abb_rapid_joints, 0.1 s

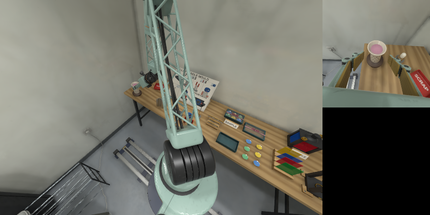R joints 40 46 126 142 41 7, 743 -411 917, 73 -8 -68, -11 -99 -1, 98. Torso joints 159. Camera 27 148 1586, 40 -52 -75, -79 -61 0
MoveAbsJ [39.6,45.9,126.3,141.6,40.6,7.1], vmax, fine, tool0;
g_MoveTo 98.1;
Set_torso [159.5];

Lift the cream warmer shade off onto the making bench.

MoveAbsJ [38.2,49.3,123.6,143.9,41.2,5.9], vmax, fine, tool0;
